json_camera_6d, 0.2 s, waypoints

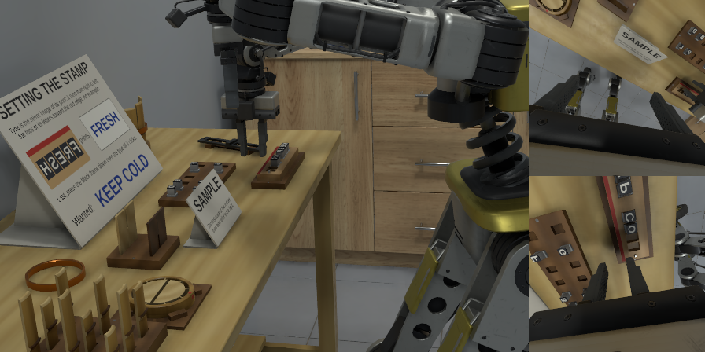R -23 -54 1823, 6 94 34, 97 3 -25, 29. L -55 -143 1483, 6 94 34, -5 -34 94, 110. Base. Camera 1427, -6 -94 -34
{"right": {"position": [-0.023, -0.054, 1.823], "rotation": [0.247, -0.341, 0.907, 0.967, 0.032, -0.251], "gripper": 0.029}, "left": {"position": [-0.055, -0.143, 1.483], "rotation": [-0.997, 0.070, -0.023, -0.046, -0.339, 0.940], "gripper": 0.110}, "base": [0.000, 0.000, 0.000]}

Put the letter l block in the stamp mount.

{"right": {"position": [-0.065, -0.040, 1.793], "rotation": [0.246, -0.344, 0.906, 0.968, 0.033, -0.250], "gripper": 0.029}, "left": {"position": [-0.055, -0.143, 1.483], "rotation": [-0.997, 0.070, -0.023, -0.046, -0.340, 0.939], "gripper": 0.110}, "base": [0.000, 0.000, 0.000]}
